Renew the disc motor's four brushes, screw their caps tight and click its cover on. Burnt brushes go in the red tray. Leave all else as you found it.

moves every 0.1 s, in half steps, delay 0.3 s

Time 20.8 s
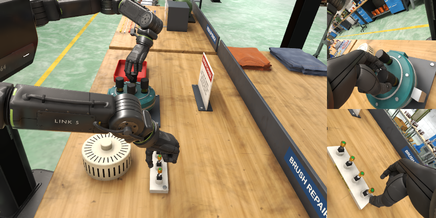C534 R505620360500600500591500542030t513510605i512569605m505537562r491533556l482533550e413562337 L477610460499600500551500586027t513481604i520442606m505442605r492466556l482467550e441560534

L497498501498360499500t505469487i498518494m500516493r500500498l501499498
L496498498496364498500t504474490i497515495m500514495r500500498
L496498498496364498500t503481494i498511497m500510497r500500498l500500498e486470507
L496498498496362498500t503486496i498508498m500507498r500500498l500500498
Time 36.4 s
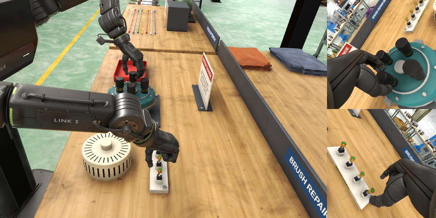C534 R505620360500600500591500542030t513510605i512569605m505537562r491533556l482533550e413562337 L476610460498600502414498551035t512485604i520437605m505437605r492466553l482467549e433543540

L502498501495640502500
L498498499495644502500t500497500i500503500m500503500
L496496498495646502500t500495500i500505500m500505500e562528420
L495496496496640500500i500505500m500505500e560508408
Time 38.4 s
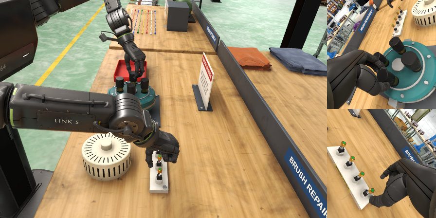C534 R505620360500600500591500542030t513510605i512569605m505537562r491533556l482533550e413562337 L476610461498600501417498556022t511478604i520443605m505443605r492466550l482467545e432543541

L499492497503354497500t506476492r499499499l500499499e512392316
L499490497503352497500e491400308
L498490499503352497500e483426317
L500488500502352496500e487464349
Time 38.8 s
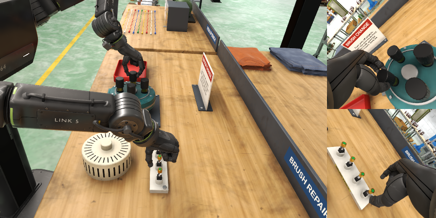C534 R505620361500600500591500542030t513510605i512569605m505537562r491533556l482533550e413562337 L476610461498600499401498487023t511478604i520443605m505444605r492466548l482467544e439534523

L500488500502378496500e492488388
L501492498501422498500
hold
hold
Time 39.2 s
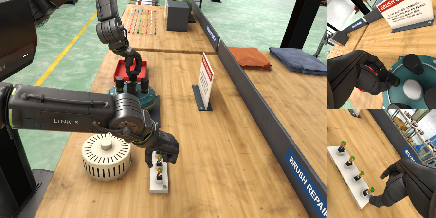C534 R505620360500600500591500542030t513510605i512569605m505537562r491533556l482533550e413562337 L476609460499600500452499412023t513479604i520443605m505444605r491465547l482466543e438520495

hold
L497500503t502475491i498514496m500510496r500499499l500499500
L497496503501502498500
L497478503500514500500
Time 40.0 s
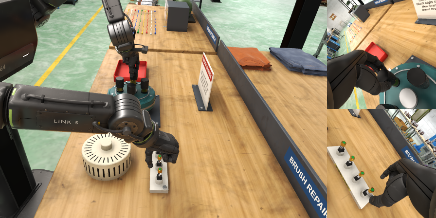C534 R505620360500600500591500542030t513510605i512569605m505537562r491533556l482533550e413562337 L476607460500600500482500402023t514479604i520443605m505445605r491464547l482465543e437519487

L511470576500572500500t501476491e458470600
L515500599500580500500e476506646
L517526609500590500500e489552688
L515550604500596500500e492596705
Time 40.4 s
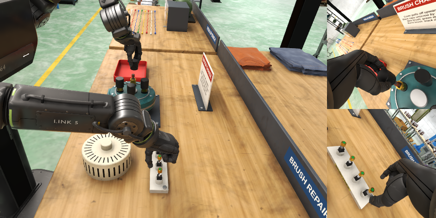C534 R505620360500600500591500542030t513510605i512569605m505537562r491533556l482533550e413562337 L477597463500600500455500411023t514479604i520443605m505445605r491464547l482465543e430512495

L513572588500598500500e489630697
L507592566499598497500e482654672
L505610545499598497500e477666644
L501626529499598497500e476662609
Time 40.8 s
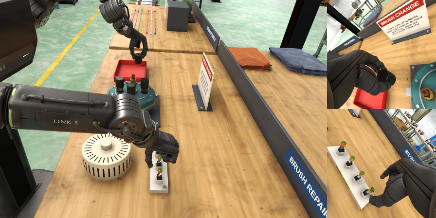C534 R505620360500600500591500542030t513510605i512569605m505537562r491533556l482533550e413562337 L480599479499600500418499443023t512478604i520443605m505444605r491464547l482465543e427517523

L499632517501592498500e480642574
L498618510501576498500e485606546
L498596506501558498500e496574520
L497566501499534497500e501548509
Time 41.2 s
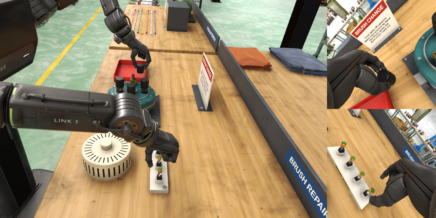C534 R505620360500600500591500542030t513510605i512569605m505537562r491533556l482533550e413562337 L481613488499600500401499490023t512478604i520443605m505444605r491464547l482465543e423543549

L498546499498516499500t502481494i498511497m500508497e507534499
L498526499t501494498i499504499m500503499e504522500
Lt500501500i500499500m500499500e502518501
Lt500501500m500499500
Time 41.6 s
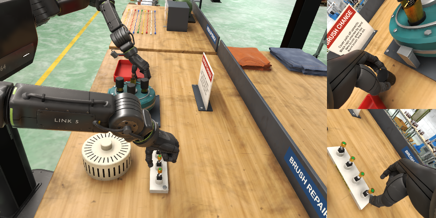C534 R505620360500600500591500542030t513510605i512569605m505537562r491533556l482533550e413562337 L481633489500600501406500534023t512478604i520443605m505444605r491464547l482465543e421557555

Lt500501500i500498500m500498500
Lt500501500i500498500m500498500
Lt500505500i500494500m500494500r500501501l500500501
Lt500507500i500493500m500493500l500500502
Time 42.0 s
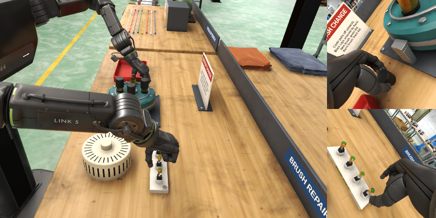C534 R505620360500600500591500542030t513510605i512569605m505537562r491533556l482533550e413562337 L481637489500600500407500536027t512481604i520441605m505443605r491464547l482465543e421561555

Lt501505500i500496500r500502505l501502504
Lr500501504l500501503
Ll501501504
L498486499500506500500r500500502l501501503e497502503
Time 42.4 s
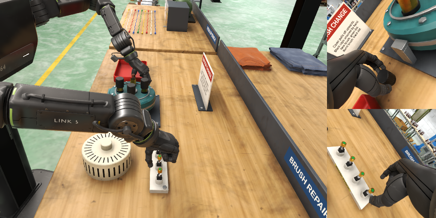C534 R505620360500600500591500542030t513510605i512569605m505537562r491533556l482533550e413562337 L481637489500600500407500536036t512485604i520436605m505437605r491465548l481465544e421561555

L498464499500518500500e485502511
L498432499500536500500r500500502l500500501e473502519
L496396498500556500500r500500502l500500501e465494522
L493368491500574500500
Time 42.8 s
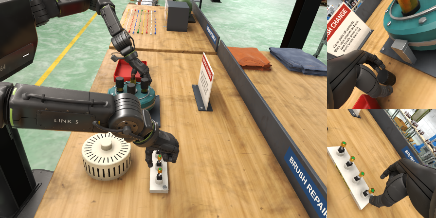C534 R505620360500600500591500542030t513510605i512569605m505537562r491533556l482533550e413562337 L481636489500600500407500536040t513487604i520435605m505435605r492466552l482467548e421561556

L487356475500590500500r500500502
L480360450498600499500
L470376427498604499500
L460400403498604499500
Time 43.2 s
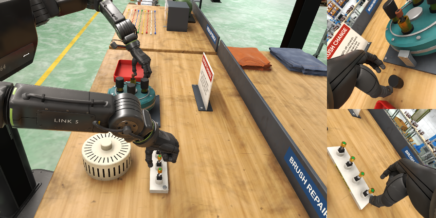C534 R505620360500600500591500542030t513510605i512569605m505537562r491533556l482533550e413562337 L481622489500600501420499559041t513487604i520435605m505435605r492466554l482467550e416560559

L451428380499604502500e579458429
L443454366499600502500e587462415
L440476358499592502500e592468400
L443502372499584502500
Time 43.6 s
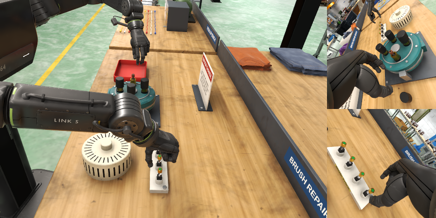C534 R505620360500600500591500542030t513510605i512569605m505537562r491533556l482533550e413562337 L478603481500600501458500591041t513487604i520435605m505435605r492466556l482467550e420555556

L454530398499576502500
L468556432499566502500
L482570464498556499500
L490568487498540499500
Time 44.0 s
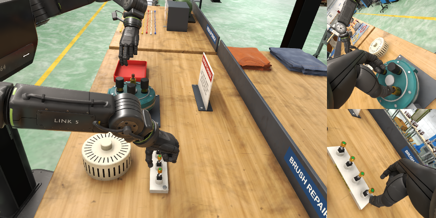C534 R505620360500600500591500542030t513510605i512569605m505537562r491533556l482533550e413562337 L469596457500600500518499598041t513487604i520435605m505435605r492466556l482467550e434549541

L494554498
L497536501t500495500i500505500m500505500
hold
Li500505500m500505500
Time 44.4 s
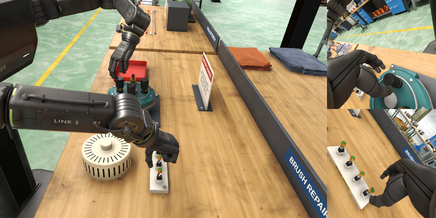C534 R505620360500600500591500542030t513510605i512569605m505537562r491533556l482533550e413562337 L465604449500600500548500588041t513487604i520435605m505435605r492466556l482467550e442555531

R497498501 Lt500496500i500506500m500505500
L497500501i500506500m500505500
Lt500497500i500506500m500505500e502494494
Lt500501500i500501500m501500500
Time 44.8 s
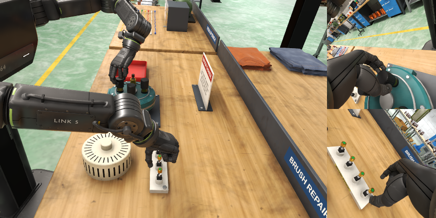C534 R505620360500600500591500542030t513510605i512569605m505537562r491533556l482533550e413562337 L465610449500600500553500585032t513483604i520439605m505440605r492466556l482467550e443557530

Lt501486497i499507498m500506498r500500499l500500499
Lt503472491i498514495m500512495r500500497l500500498
Lt504464484i497519493m499517492l501500498
L497498501500494500500l501500498
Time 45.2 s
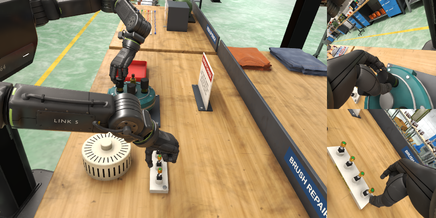C534 R505620360500600500591500542030t513510605i512569605m505537562r491533556l482533550e413562337 L465610448500600500553500585026t513482604i521444606m505443605r492466556l482467550e443556530

L497498501500488500500t504465484i496520492m499518492r500500498l501499498
L498498499500474500500t505465484r500500498
L498498499500462500500r500500498l500500498
L498498499500442500500
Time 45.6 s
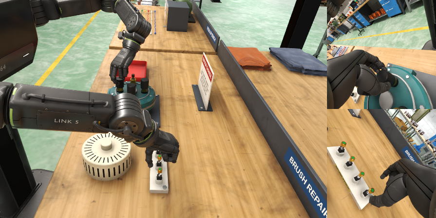C534 R505620360500600500591500542030t513510605i512569605m505537562r491533556l482533550e413562337 L465610449500600500553500585022t512479604i521445605m504444605r492466553l482467548e443556530

L501498498500426500500r500500498l500500498e473470532
L501498498501404498500
L503498499501386498500t512465484m501519491r500500498l500499498
L503498499499378497500e473432508
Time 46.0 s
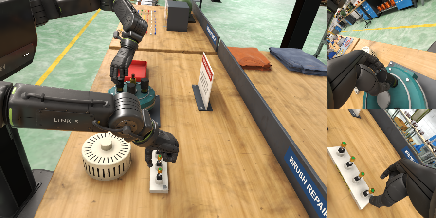C534 R505620360500600500591500542030t513510605i512569605m505537562r491533556l482533550e413562337 L465610449500600500536500593022t509479604i519445605m503444605r492466551l482467546e441555534

L500498500498380499500e486464503
L498500499498378499500t510464483r500499499l500499499
L498498499496370498500
L498498499497360497500
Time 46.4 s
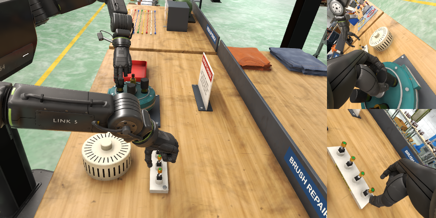C534 R505620360500600500591500542030t513510605i512569605m505537562r491533556l482533550e413562337 L465610448500600502486498599022t508479604i520446605m505444605r492466549l482466544e436546537

L498498499497354497500e545470404
L497498497499354497500r499499499e537430364
L497498497502354496500e519394330
L497498497503354497500e494382311
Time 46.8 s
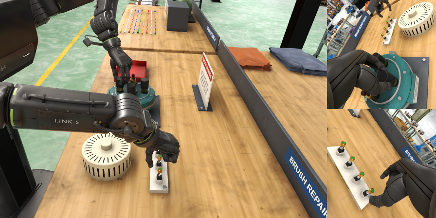C534 R505620360500600500591500542030t513510605i512569605m505537562r491533556l482533550e413562337 L465610448498600501419498558022t512479604i520445605m506444605r492465548l482465543e438544534

L498498499503354497500e471392306
L498498499503352497500e463420320
L498498499503352497500e460450340
L498496499501374498500t504479493i499511497m499511496e474480381
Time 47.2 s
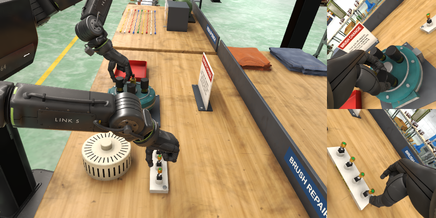C534 R505620361500600500591500542030t513510605i512569605m505537562r491533556l482533550e413562337 L465610448498600499402498479022t512479604i520445605m506444605r491465547l482465543e442530510

L499498497501418498500t500498500i500501500m500501500
Lt500501500i500499500m500499500
Lt500502500i499499500m501499500
L497498501500518500500t501502499i499499499m501499499
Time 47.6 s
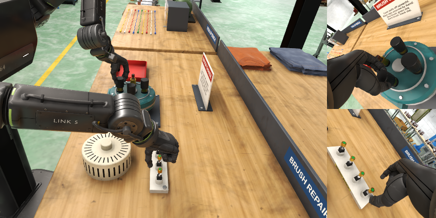C534 R505620360500600500591500542030t513510605i512569605m505537562r491533556l482533550e413562337 L465610449499600500448500414023t512479604i520444605m506444605r491465547l482465542e436519484

L497498501500564500500t501503499i499498499m500499499
L495498502500606500500t501506500i500494499m500495499r500501502l500501501e495482559
L495498502500632500500t500504501i500494500m499495500r500501505l500502504e506496596
L495498502500642500500t500502501i500497501m500497500r500501504l500501503e515514625
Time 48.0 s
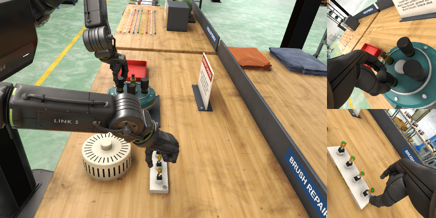C534 R505620360500600500591500542030t513510605i512569605m505537562r491533556l482533550e413562337 L466610448500600500462500408028t512481604i520442606m506440606r491465547l482465542e435519480

L497500503500644500500m500501500l500500504e523544657
L497500503498646499500t500499500i500501500m500501500r500500502l501501503e526584682
L497500503498644499500l501501503e520618697
L498498504498644499500r500500502l501501502e501622680
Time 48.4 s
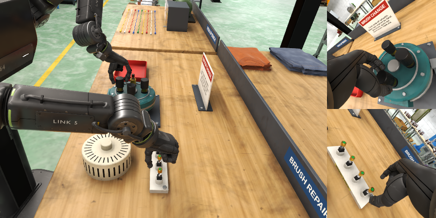C534 R505620360500600500591500542030t513510605i512569605m505537562r491533556l482533550e413562337 L465610448500600500413500451038t512486604i520436605m505435605r491466551l481467546e435517493

L500500506498644499500r500500502e483610649
L500500506498640499500l500500501
L500500504498632499500r500500502e482552564
L504498502496622498500e496562540
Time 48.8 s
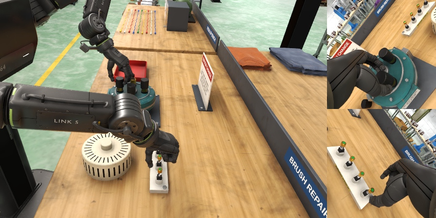C534 R505620360500600500591500542030t513510605i512569605m505537562r491533556l482533550e413562337 L465610448499600501402499522036t512485604i520437605m506437605r491466553l482467549e438532523

L504498500496622500500e515588521
L503498499495628502500t500498500i500501500m500501500
L500498500495638502500t500495500i500504500m500505500
L496496498495642502500e547556446
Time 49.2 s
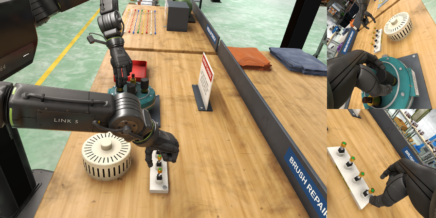C534 R505620360500600500591500542030t513510605i512569605m505537562r491533556l482533550e413562337 L465610449500600503455498589036t512485604i520437605m505436605r491466555l482467550e435543537

L494496498495610502500t500496500i500504500m500505500
L495496496496560500500t500498500i500501500m500501500
L496498498498488499500t501488497i500506499m500505498r500500499l501500499
L497498501501424498500t502474491i499512497m499511496r500500497l501500498
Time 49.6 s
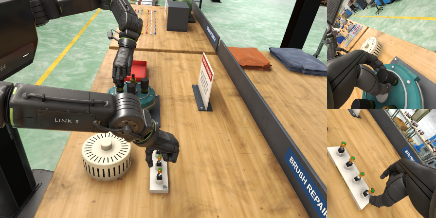C534 R505620360500600500591500542030t513510605i512569605m505537562r491533556l482533550e413562337 L466610449500600502528498596029t512481604i520440605m505440605r491466555l482467550e440556535

L497498503503384499500t504464484i498517494m499515493e459456552
L497498501501368498500l501500498
L496498500498370499500t506466484i497519493m500517493r500500498l501500498
L494498498496374498500t506468486i498518494m500516494r500500498e482462512
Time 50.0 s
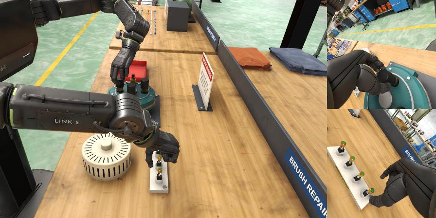C534 R505620360500600500591500542030t513510605i512569605m505537562r491533556l482533550e413562337 L466610448500600501538499593024t512479604i520442605m505443604r491466554l482467549e441557533

L494498498496376498500t505473490i498514496m500513496r500500498l500500498
L496498498496370498500t505478493i498511497m500510497r500500498l500500498
L497496497497362497500t506484496i498508498m500507498r500500498
L497496497497356497500t506489498i499506499m500505499r500499498l500499498e546476411
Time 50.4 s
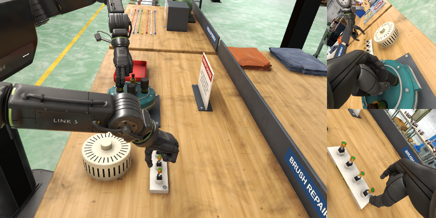C534 R505620360500600500591500542030t513510605i512569605m505537562r491533556l482533550e413562337 L465610449500600502465498594022t511478604i520443605m505443604r492466552l483467547e435548539

L497498497499354497500t505492498i499505499m500504499r500499498e544436373
L497498497499354497500t504494499i499504499m500503499e528398340
L497498497503354497500r500499499l500499500e507378318
L499498497503354497500t504490498i499506499m500505499e482382310
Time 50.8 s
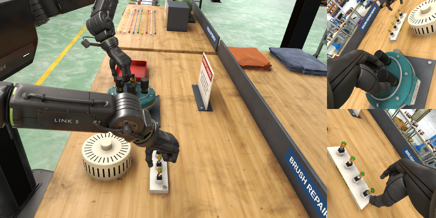C534 R505620360500600500591500542030t513510605i512569605m505537562r491533556l482533550e413562337 L465610449498600501415498553024t511478604i520442605m505443605r492466550l482467545e439546532

L498496499505354498500t504482495i499509498m500509497e461400313
L499496502503352497500t505474491i498514496m500514495e452424324
L498496499503366497500t503483495i499509498m500509497e457454354
L498496499502408496500t500496499i500502499m500501499
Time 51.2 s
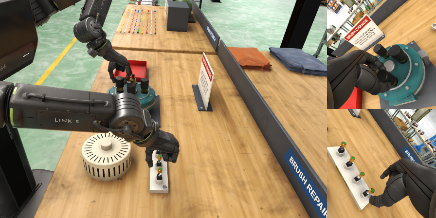C534 R505620360500600500591500542030t513510605i512569605m505537562r491533556l482533550e413562337 L465610448498600499404498473025t512479604i520442605m505442605r492465548l482466543e442529506

L498496499501466498500t499501500i500499500m500498500
L499496502500538500500t499503500i500499500m500498500e488484504
L499498502500594500500t500503500i499498500m500499500e492482544
L497498503500628500500t500503500i500497500m500498500e504494588
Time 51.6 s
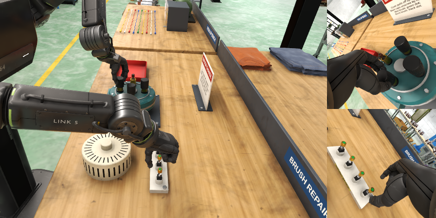C534 R505620360500600500591500542030t513510605i512569605m505537562r491533556l482533550e413562337 L465610448500600500457500410024t513478604i520442605m505442605r492465548l482466544e435519482

L497498503500640500500t500504500i500497500m500497500e514512621
L497500503500644500500m500498500r500500501l500500501e523538653
L497500501497646501500r500502503l500501503e527576678
L497500501498646499500r500501505e522612696
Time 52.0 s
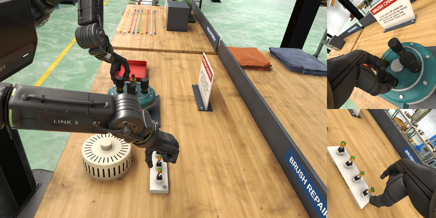C534 R505620360500600500591500542030t513510605i512569605m505537562r491533556l482533550e413562337 L465610448500600500428500431030t512482604i520439605m505439605r492465548l482466544e434516487

L498498504498644499500l501502503e505622686
L500498506499644497500r500500502l501501503e486616657
L500500506498642499500r500500502
L500500504498634499500e480552570
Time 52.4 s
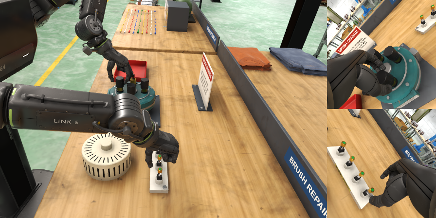C534 R505620360500600500591500542030t513510605i512569605m505537562r491533556l482533550e413562337 L465610448498600500400498497035t512485604i520437605m505437605r492466550l482466545e438525514

L502498501496624498500r500500502l500500501e494560545
L504496500496622500500l500500501e511582526
L503498499496628500500t501499500
L500498500495636502500t501495500i500505500m500505500
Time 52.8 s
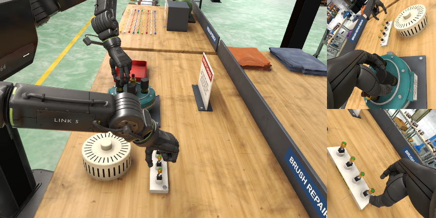C534 R505620360500600500591500542030t513510605i512569605m505537562r491533556l482533550e413562337 L465610449499600503437497578035t512485604i520437605m505437605r492466554l482468549e435540535

L498498499495642502500
L497496497495618502500t500495500i500505500m500505500
L495496496495574502500i500502499m500501499
Lt501486496i499507498m500506498r500500499l500499499
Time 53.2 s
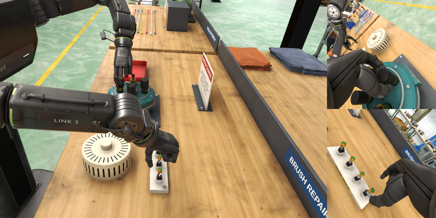C534 R505620360500600500591500542030t513510605i512569605m505537562r491533556l482533550e413562337 L465610449500600502504498600033t513484604i520438605m505438605r492466555l482468550e438553537

Lt502471489i498513496m499512495r500500497l500500498
Lt503464484i498516495m499515494l501500498
Li498516495l501500498
L496498498501490498500i498517495m500516494r500500498l501499498e497488503
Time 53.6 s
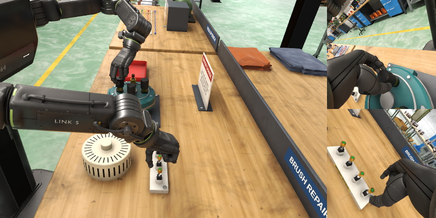C534 R505620360500600500591500542030t513510605i512569605m505537562r491533556l482533550e413562337 L465610448499600500553501585026t513481605i520442605m505443604r492466555l482467550e443559531

L498498499503448499500t502469487i498516496m500514495r500500498l500500498
L498500499503404499500t501475491i499512497m500511496r500500498l500500498
L497500501503376499500t501481494i499509498m500507497r500500498l500500498e459454550
L497500501499368497500t500488497i500505499m501504499r500500498
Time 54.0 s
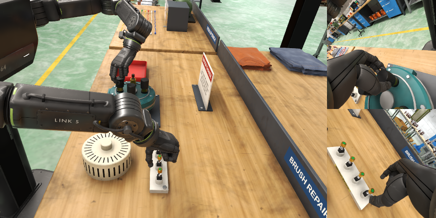C534 R505620360500600500591500542030t513510605i512569605m505537562r491533556l482533550e413562337 L465610449499600499553501585023t514478604i519443605m505444604r492466552l483467547e443559531

L497500501498372499500t500491498i499504499m501503499r500499498l500499498
L496500498498376499500t500494498i499503499m500503499e487466505
L496500498498374499500t501495499i499502499m500502499l500499500
L498498499496366498500t503494499m500503499r499499501
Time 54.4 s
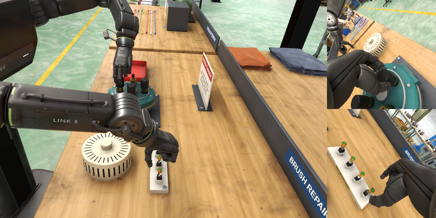C534 R505620360500600500591500542030t513510605i512569605m505537562r491533556l482533550e413562337 L465610449500600502495498600024t512479604i520443605m505443605r492466549l482467545e437552538

L498496499497358497500t504487497i499506499m500507498l500500501
L499496497497356497500t505479494i499511498m499511497e545464402
L497496497499354497500t505475491i498514496m499513495r500499499e540422363
L499498497502354496500t505474491m499514495l500499499e523388332
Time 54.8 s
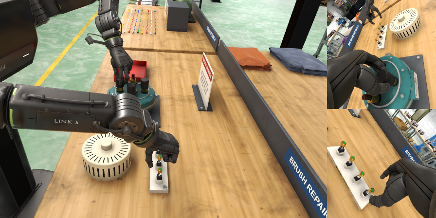C534 R505620360500600500591500542030t513510605i512569605m505537562r491533556l482533550e413562337 L465610449499600502430498572025t510479604i520442605m505442605r492465548l482466544e436547537

L498498499503354497500t506475491m500512495r500499498e498376313
L498496499505352498500t506477493i499511497m500512496e475386310
L497496501505352498500t506480494i499509498m501509497l500500499e457406313
L497496501503352499500t505484496i499508498m501508498e452434330
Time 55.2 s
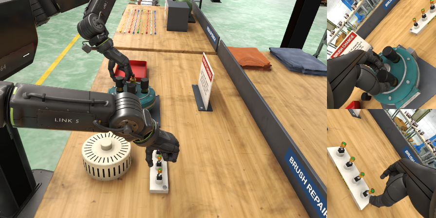C534 R505620361500600500591500542030t513510605i512569605m505537562r491533556l482533550e413562337 L465610448498600499400498498023t511478604i520443605m504443604r491464548l482466544e443537519

L498496499503376499500t502492498i499504499m500504499e462464369
L499496497501420498500t499500500i500501500m499500500l500500501
L498498499500486500500t499501500i500499500m499500500
L497498501500554500500t500501500i500499500m500499500
